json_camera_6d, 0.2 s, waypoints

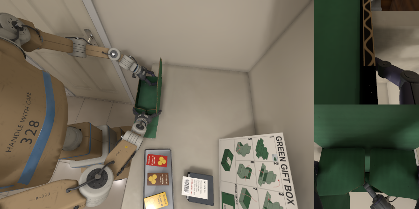R -60 33 861, 12 -40 91, -99 -10 9, 126, tips 0 -80 143, 0 82 142. L -11 -155 952, 70 36 62, 11 -91 41, 9, tips 0 13 145, 0 -12 145. Base. Camera 1670, -4 -41 -91
{"right": {"position": [-0.060, 0.033, 0.861], "rotation": [-0.057, 0.911, 0.408, -0.991, -0.101, 0.088], "gripper": 0.126, "thumb": [0.000, -0.080, 0.143], "index": [0.000, 0.082, 0.142]}, "left": {"position": [-0.011, -0.155, 0.952], "rotation": [-0.709, 0.216, 0.672, 0.108, -0.908, 0.405], "gripper": 0.009, "thumb": [0.000, 0.013, 0.145], "index": [0.000, -0.012, 0.145]}, "base": [0.000, 0.000, 0.000]}

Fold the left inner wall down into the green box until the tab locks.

{"right": {"position": [-0.060, 0.034, 0.861], "rotation": [-0.055, 0.911, 0.408, -0.991, -0.100, 0.089], "gripper": 0.126, "thumb": [0.000, -0.079, 0.143], "index": [0.000, 0.080, 0.143]}, "left": {"position": [-0.012, -0.157, 0.949], "rotation": [-0.736, 0.201, 0.647, 0.108, -0.908, 0.405], "gripper": 0.010, "thumb": [0.000, 0.014, 0.144], "index": [0.000, -0.013, 0.144]}, "base": [0.000, 0.000, 0.000]}
